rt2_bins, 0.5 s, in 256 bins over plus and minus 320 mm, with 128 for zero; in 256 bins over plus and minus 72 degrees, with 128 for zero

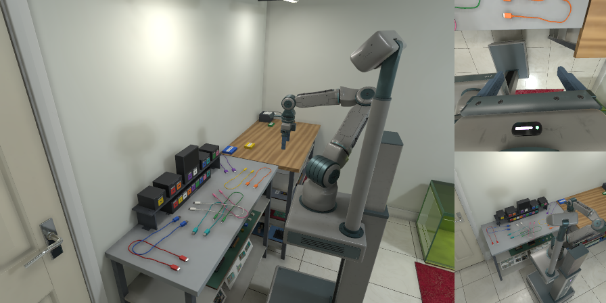R 268 -278 263, 0 0 -100, 0 -100 0, 110. Base. Camera 65 1116 848, 33 -85 -42, -93 -36 0

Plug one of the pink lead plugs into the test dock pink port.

0 128 128 112 128 128 128 0 128 128 128
